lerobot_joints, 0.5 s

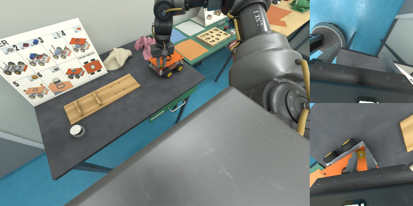R joints 110 47 -118 98 -75 11 158, 526 -387 871, 0 0 -100, 32 95 0, 23. L joints 135 52 -132 116 -74 21 -118, 450 401 962, 0 0 -100, 100 9 0, 110. Torso joints 643. Base. Head -36 58. Camera 106 -40 1325, 43 -31 -84, -58 -81 0
{"right_j1.pos": 109.7, "right_j2.pos": 47.2, "right_j3.pos": -118.1, "right_j4.pos": 98.2, "right_j5.pos": -74.8, "right_j6.pos": 11.1, "right_j7.pos": 157.8, "right_grip.pos": 21, "left_j1.pos": 134.7, "left_j2.pos": 52.1, "left_j3.pos": -132.3, "left_j4.pos": 116.2, "left_j5.pos": -74.4, "left_j6.pos": 21.1, "left_j7.pos": -117.9, "left_grip.pos": 100, "t1.pos": 643.3, "forward.pos": 0.0, "left.pos": 0.0, "turn_left.pos": 0.0, "pan.pos": -35.8, "tilt.pos": 57.6}

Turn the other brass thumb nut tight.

{"right_j1.pos": 109.7, "right_j2.pos": 47.3, "right_j3.pos": -118.2, "right_j4.pos": 98.3, "right_j5.pos": -74.7, "right_j6.pos": 11.0, "right_j7.pos": 157.3, "right_grip.pos": 33, "left_j1.pos": 134.7, "left_j2.pos": 52.1, "left_j3.pos": -132.3, "left_j4.pos": 116.2, "left_j5.pos": -74.5, "left_j6.pos": 21.1, "left_j7.pos": -118.0, "left_grip.pos": 100, "t1.pos": 643.2, "forward.pos": 0.0, "left.pos": 0.0, "turn_left.pos": 0.0, "pan.pos": -35.8, "tilt.pos": 57.6}
